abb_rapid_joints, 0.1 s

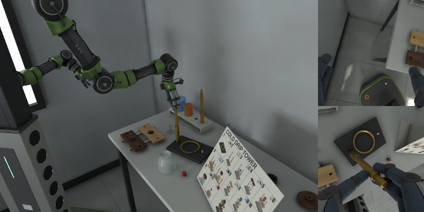R joints 49 14 81 15 -95 93, 367 -599 974, -33 -27 -90, -70 -58 43, 5, tips 0 -12 145, 12 12 147, -12 8 146. L joints -20 10 85 49 -87 67, 524 -57 998, 28 -29 -91, -59 -80 7, 126, tips 0 75 145, 12 -74 147, -12 -74 147. Torso joints 825. Base. Camera -876 -884 1690, 84 25 -48, 23 -97 -10
T_ROB_R: MoveAbsJ [49.1,14.1,81.5,14.9,-94.9,92.7], vmax, fine, tool0;
T_ROB_R: g_MoveTo 5.1;
T_ROB_R: Set_thumb [0.0,-12.3,144.9];
T_ROB_R: Set_index [11.5,12.2,146.8];
T_ROB_R: Set_middle [-11.5,7.6,146.1];
T_ROB_L: MoveAbsJ [-20.3,10.2,85.0,48.5,-87.4,67.1], vmax, fine, tool0;
T_ROB_L: g_MoveTo 126.1;
T_ROB_L: Set_thumb [0.0,75.2,145.4];
T_ROB_L: Set_index [11.5,-74.1,146.5];
T_ROB_L: Set_middle [-11.5,-74.1,146.5];
Set_torso [825.0];
Set_base [0.0,0.0,0.0];

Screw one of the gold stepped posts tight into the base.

T_ROB_R: MoveAbsJ [50.0,17.4,76.9,12.1,-85.0,126.8], vmax, fine, tool0;
T_ROB_R: g_MoveTo 0.0;
T_ROB_R: Set_thumb [0.0,-1.9,140.5];
T_ROB_R: Set_index [11.5,1.1,142.5];
T_ROB_R: Set_middle [-11.5,1.1,143.3];
Set_base [0.0,-0.2,0.0];
